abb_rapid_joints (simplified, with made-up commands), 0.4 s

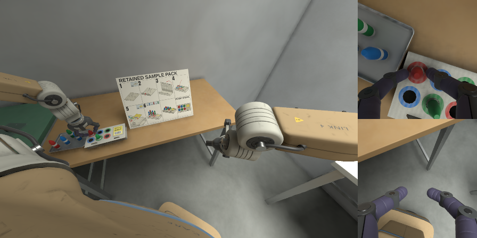R joints 96 -5 -100 99 -78 -29 -93, 422 11 126, 52 15 -84, 28 -96 1, 28, tips 0 -23 146, 0 22 146. L joints -7 109 -36 106 -39 -13 -99, 243 654 54, 14 31 -94, 91 -41 0, 24, tips 0 21 146, 0 -20 146. Torso joints 499. Base. Camera 93 40 571, 63 31 -71, 44 -90 0
T_ROB_R: MoveAbsJ [96.3,-5.4,-100.1,98.7,-77.7,-29.1,-92.8], v10, fine, tool0;
T_ROB_R: g_MoveTo 28.4;
T_ROB_R: Set_thumb [0.0,-23.0,146.2];
T_ROB_R: Set_index [0.0,22.0,146.2];
T_ROB_L: MoveAbsJ [-7.1,109.1,-35.8,106.4,-39.3,-12.5,-99.4], v10, fine, tool0;
T_ROB_L: g_MoveTo 24.3;
T_ROB_L: Set_thumb [0.0,20.6,145.6];
T_ROB_L: Set_index [0.0,-20.3,146.4];
Set_torso [499.2];
Set_base [0.0,0.0,0.0];

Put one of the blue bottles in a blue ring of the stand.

T_ROB_R: MoveAbsJ [96.3,-5.4,-100.1,98.8,-77.7,-29.1,-92.8], v10, fine, tool0;
T_ROB_R: g_MoveTo 28.6;
T_ROB_R: Set_thumb [0.0,-23.2,146.1];
T_ROB_R: Set_index [0.0,22.3,146.3];
T_ROB_L: MoveAbsJ [-2.4,115.3,-40.8,108.1,-38.2,-7.7,-97.5], v100, fine, tool0;
T_ROB_L: g_MoveTo 26.1;
T_ROB_L: Set_thumb [0.0,21.6,145.6];
T_ROB_L: Set_index [0.0,-20.8,146.4];
Set_base [-0.2,-0.1,0.0];
